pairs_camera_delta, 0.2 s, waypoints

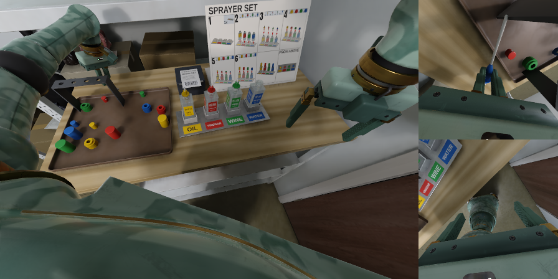R 243 -26 309, 0 51 86, 95 26 -16, 110. L -452 -254 611, -23 58 78, -59 56 -59, 13. Base. Head 18 60. Camera 456, 0 -50 -87

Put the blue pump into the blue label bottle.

R: position x=+0 y=+0 z=+1 rotation rx=+0.6 ry=+0.0 rz=+0.0 | L: position x=+49 y=-12 z=-20 rotation rx=-0.1 ry=+0.3 rz=+0.4 grip=-13 | base forward=+0 left=+0 turn_left=+0.0
